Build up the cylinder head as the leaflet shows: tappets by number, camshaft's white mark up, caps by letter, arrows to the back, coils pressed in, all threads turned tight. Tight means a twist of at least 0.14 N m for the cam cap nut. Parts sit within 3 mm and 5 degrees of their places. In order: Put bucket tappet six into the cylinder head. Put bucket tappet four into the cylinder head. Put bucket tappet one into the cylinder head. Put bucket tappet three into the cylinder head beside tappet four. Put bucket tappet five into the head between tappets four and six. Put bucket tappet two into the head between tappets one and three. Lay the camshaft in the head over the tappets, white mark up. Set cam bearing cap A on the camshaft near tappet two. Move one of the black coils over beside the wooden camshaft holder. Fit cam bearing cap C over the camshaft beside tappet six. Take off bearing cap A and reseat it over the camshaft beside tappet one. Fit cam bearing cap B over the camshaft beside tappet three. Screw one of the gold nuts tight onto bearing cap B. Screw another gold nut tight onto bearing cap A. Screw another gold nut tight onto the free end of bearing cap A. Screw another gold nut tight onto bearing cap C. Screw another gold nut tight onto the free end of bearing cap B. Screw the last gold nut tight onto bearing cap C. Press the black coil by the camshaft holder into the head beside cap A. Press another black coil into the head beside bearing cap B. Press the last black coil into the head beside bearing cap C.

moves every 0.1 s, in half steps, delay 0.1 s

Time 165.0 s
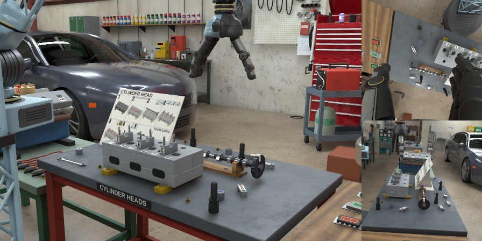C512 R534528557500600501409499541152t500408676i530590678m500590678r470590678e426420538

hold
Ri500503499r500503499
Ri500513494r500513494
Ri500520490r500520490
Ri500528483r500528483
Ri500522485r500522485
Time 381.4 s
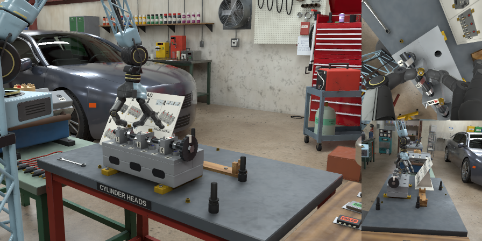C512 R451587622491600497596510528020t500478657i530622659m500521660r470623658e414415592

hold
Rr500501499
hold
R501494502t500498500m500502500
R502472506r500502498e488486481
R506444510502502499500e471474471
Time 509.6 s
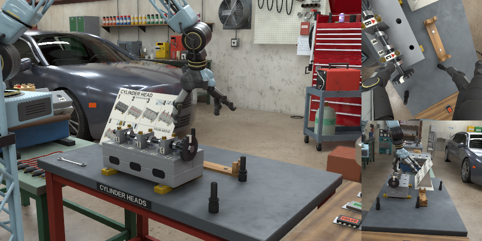C512 R519568583503595531593485534130t500421676i530625657m500574678r470625657e433420561

R598540486545532510500t500507500m500489500
R589564485541528509500t500507500m500489500
R573582488533522508500t500507499m500489500
R557594492529518508500t500508499m500488500
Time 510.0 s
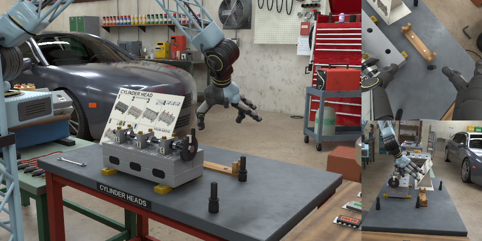C512 R539576580507583556599486509108t500429676i530625657m500561678r470625657e451436545

R551602492525516507500t500509500m500488500
R546608492522514506500t500509500m500488500
R545608493521514504500t500509500m500488500
R538594493517512506500t500509500m500495500
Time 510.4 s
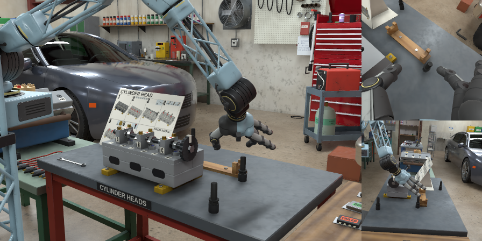C512 R550597579509572569600492496085t500438676i530625657m500547678r470625657e466460534

R528572495515508505500t500509500m500495500
R516548498509506501500t500509500
R506528500t500510500
R502514499500502500500t500511500
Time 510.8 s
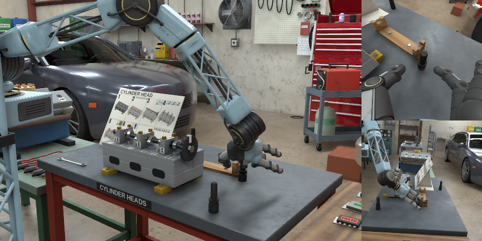C512 R556613578510564576599497489068t500448676i530625657m500540678r470625657e474479528

R500508500t500509499i500497502m500484497r500497502
R498506501t500501500i500500501m500499500r500501500
R498504501t500501500
Rt500502500i500502499r500502499
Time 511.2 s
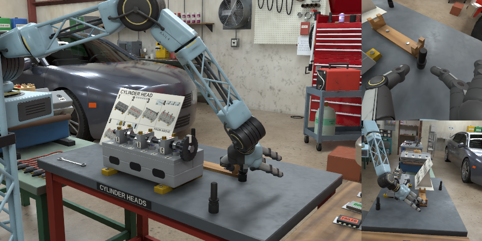C512 R557615578511564576599497489050t500458676i530623658m500531677r470623658e474481527

hold
R500500500t500502500m500502500
hold
hold
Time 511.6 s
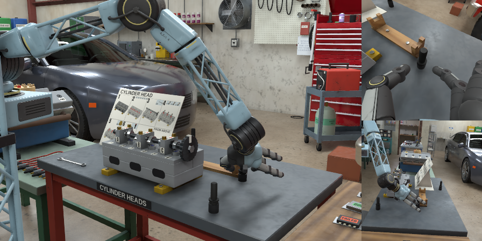C512 R557615578511564576599497488056t500459676i530625657m500538678r470625657e474481527

R502512514
R505524528e511522521
R505528535
R505522528
